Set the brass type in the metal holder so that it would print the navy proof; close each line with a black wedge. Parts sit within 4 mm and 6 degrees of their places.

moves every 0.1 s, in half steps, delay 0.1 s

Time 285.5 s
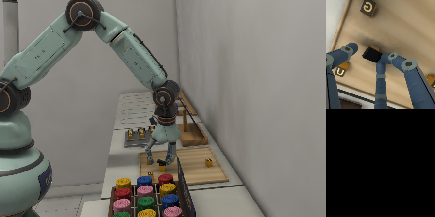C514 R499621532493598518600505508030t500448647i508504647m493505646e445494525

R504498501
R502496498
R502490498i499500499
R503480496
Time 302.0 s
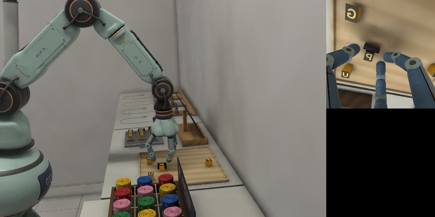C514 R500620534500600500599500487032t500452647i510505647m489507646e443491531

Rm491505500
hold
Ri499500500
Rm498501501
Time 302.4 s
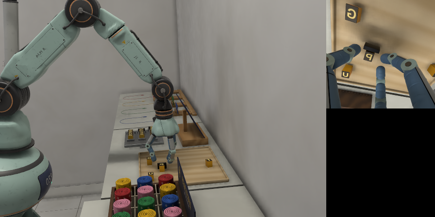C514 R500620534500600500599500487036t500453646i507504647m480512647e443491531

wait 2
R498502500
R496506499500498500500
R496512499
R496518499
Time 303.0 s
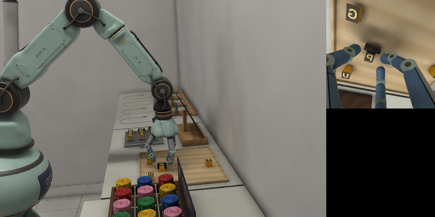C514 R499622534500600500599500488036t500453646i507504647m480512647e443492531

R498522500
R500522500
R500516500
R500508500
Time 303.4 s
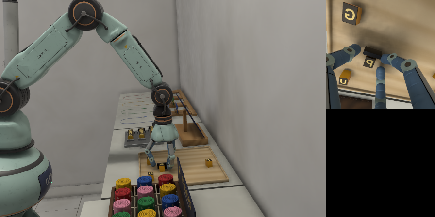C514 R499626534500600500599500488036t500453646i507504647m480512647e445494531

R500504500
hold
hold
hold
Rt500512500
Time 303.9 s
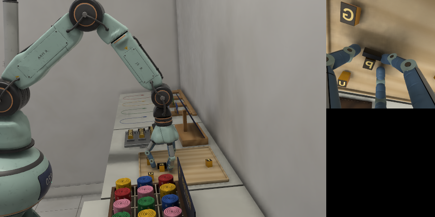C514 R499626534500600500599500488036t500453646i507504647m480512647e445494532

hold
Rt500509500
Rt500507500
Rt500509499i500497499
Rt500511498i500495498
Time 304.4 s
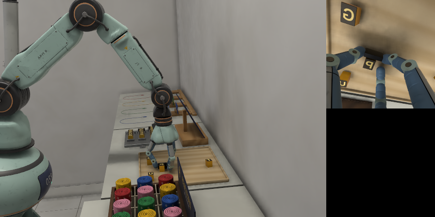C514 R499626534500600500599500488031t500463647i507507647m480512647e445494531

Rt500512497i499493497
Ri498490496
Rt500510496i497487495
hold
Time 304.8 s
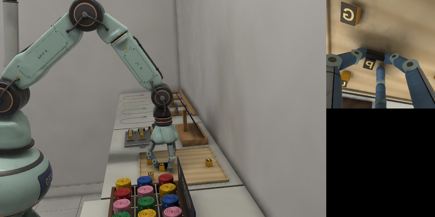C514 R499626534500600500599500488030t500465647i509507647m480512647e445494531

hold
hold
R500488502
R499472504
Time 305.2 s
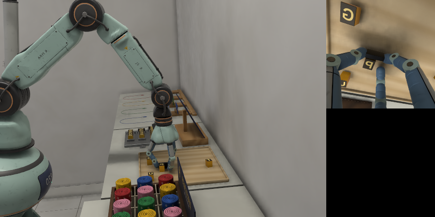C514 R499626534500600500599500488030t500465646i509507647m480512647e445494532

R494456513
R487450528
R475466563
R461488597502500502500
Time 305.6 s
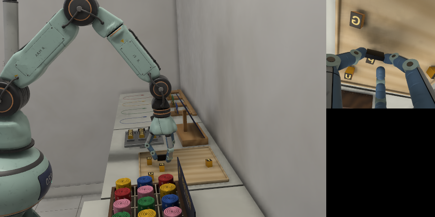C514 R497617539501600500599499488030t500465646i509507647m480512647e439488535

R454498618
R451498622502502500500
R451498624
R451500624504500501500
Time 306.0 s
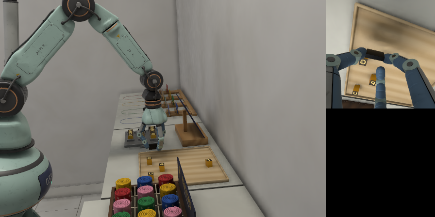C514 R487616564500600500599500487030t500465646i509507647m480512647e434486546

R451502624504500501500
R453500622
R453500620504502501500
R451500624
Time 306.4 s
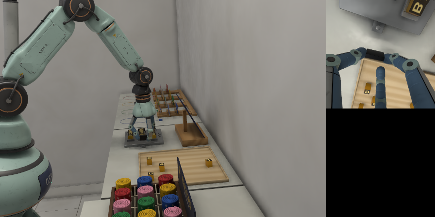C514 R477616591501600501599500487030t500465646i509507647m480512647e430487559

R451500622
R451500620502500500500
R454500616504500499500
R458502604
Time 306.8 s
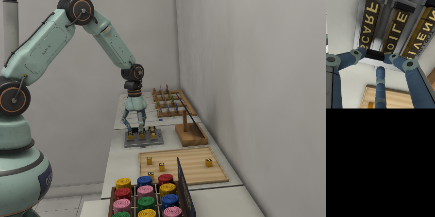C514 R466616617501600502599499486030t500465646i509507647m480512647e426491572

R469502574
R485502540
R495502515
R499500504502502500500
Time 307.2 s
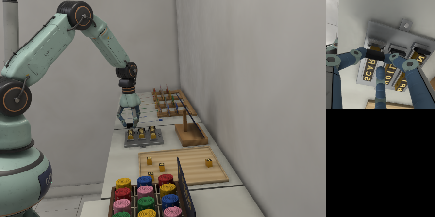C514 R461617631501600503599499486030t500465646i509507647m480512647e424494577

hold
hold
R500510498500500502500
R500520498500502502500
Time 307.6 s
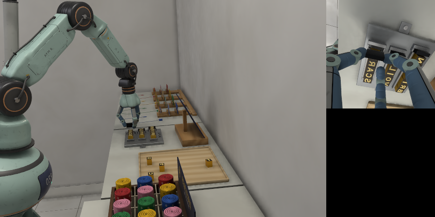C514 R460618631501600504599500485030t500465646i509507647m480512647e424494577

R502522498
R500518500500502500500
R500514500
R500510500
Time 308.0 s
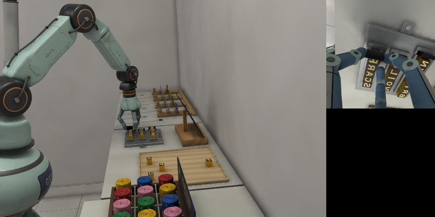C514 R461621631501600504599500484030t500465646i509507647m480512647e425496579

R500508498
R500508498
hold
hold
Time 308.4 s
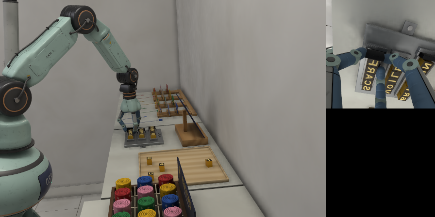C514 R461623631501600504599500484030t500465646i509507647m480512647e426497579

hold
Rt500488500i506503500
Rt500481499i508505500
Rt500479499i508505499
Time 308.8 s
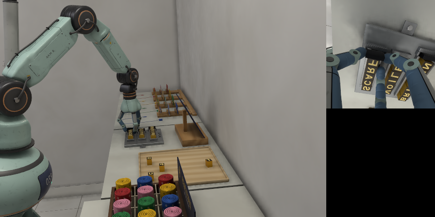C514 R461623631500600504599500484038t500456646i512508647m480512647e426497579

Rt500494500i506504500
Rt500506500i503503501m500499499
Rt500511501i499501503m499499499
Ri492498501
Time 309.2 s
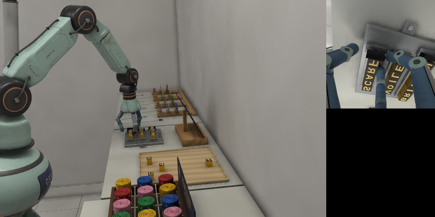C514 R461623631501600504599500484041t500455646i515509647m480511646e426497579

Ri491498501m499499500
Rt500502500i490499500
Ri493498499m500499501
Ri497499499m500500501
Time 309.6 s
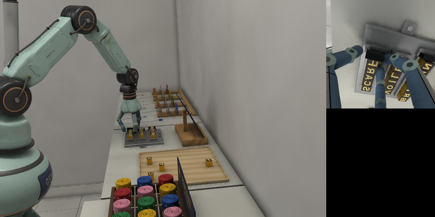C514 R461623631501600504599500484035t500457646i506509648m480511646e426497579

Ri504499498
Ri511500500m501501500
R504500501i512498500
R508498501i512498499
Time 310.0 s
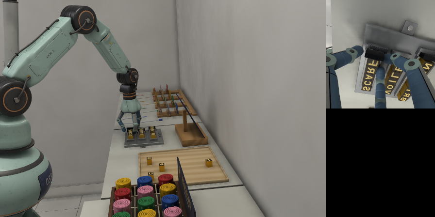C514 R461623631501600504599500484038t500458646i514507647m480512647e426497579

R508492499i503501500
R502486498i497502500
R500480500i494502501
R500476502500496500500i493502501
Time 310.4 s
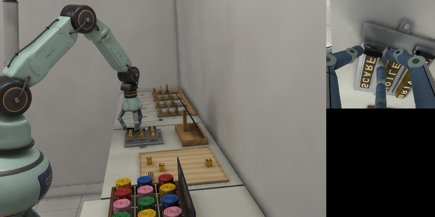C514 R462620631501600504599500484039t500458646i515508647m481512647e426496578

R495478505500478500500t500499501i497500500
R490482509498456500500
R486492514496432499500i501499500
R483498517496418499500i501499500
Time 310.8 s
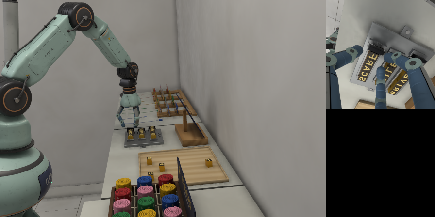C514 R460617632500600503599500515038t500457647i512508647m481512647e424494578

R483502517496420499500
R486502512496436497500
R491502507498464498500
R498500502500488500500
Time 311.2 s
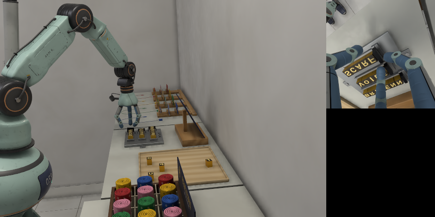C514 R457617635500600500581500558038t500457647i513507647m481512647e422495581

R500500500
hold
Rt500511500i494497500m508495500
Rt500511504m507495501
Rt500510504m508495501
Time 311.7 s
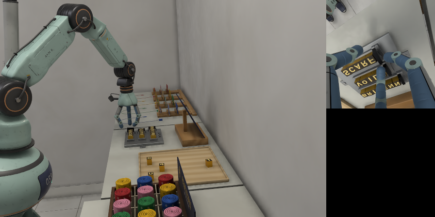C514 R457617635500600500581500558031t500462647i511506647m484510647e422495581

Rt500512502i497498499m508495499
Rt500517499
Rt500519497
Rt500517497
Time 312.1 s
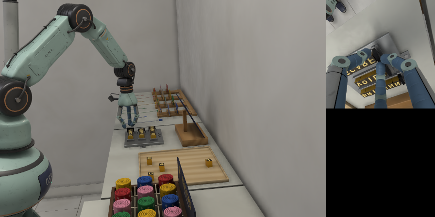C514 R457617635500600500581500558010t500479650i507504647m492505647e422495581

hold
hold
hold
Rt500501499
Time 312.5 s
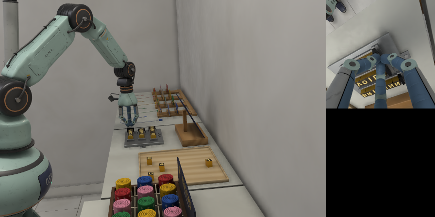C514 R457617635500600500581500558001t500491647i507504647m492505647e422495581

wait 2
R501504504
R503510507
R503512505
R502510500
R501510496
